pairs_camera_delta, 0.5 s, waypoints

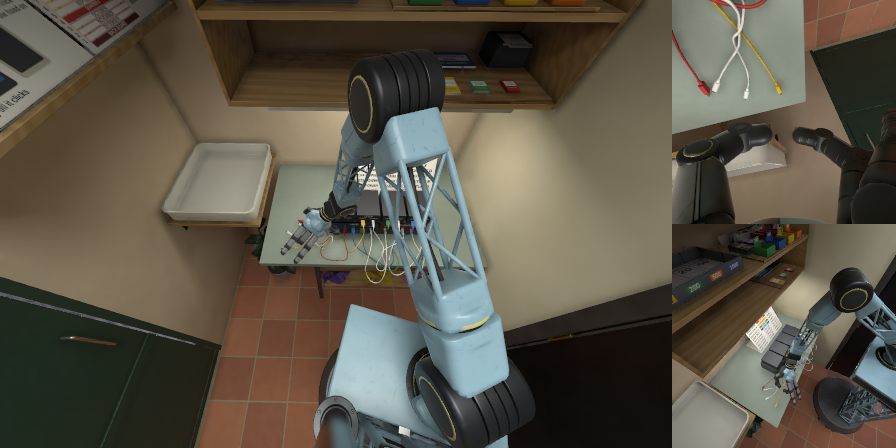R -151 42 987, -63 43 64, -24 68 -69, 24, tips 0 -26 158, 30 124 157, 0 20 159, -30 124 158. Base. Camera 999, 0 -55 -83

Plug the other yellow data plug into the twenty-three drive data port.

position x=-54 y=+30 z=+54 rotation rx=-0.7 ry=-8.1 rz=-18.2 grip=-1 thumb thumb_x=+0 thumb_y=+2 thumb_z=+0 index index_x=+0 index_y=+1 index_z=+0 middle middle_x=+0 middle_y=+1 middle_z=+0 ring ring_x=+0 ring_y=+1 ring_z=-1 | base forward=+0 left=+0 turn_left=+0.0
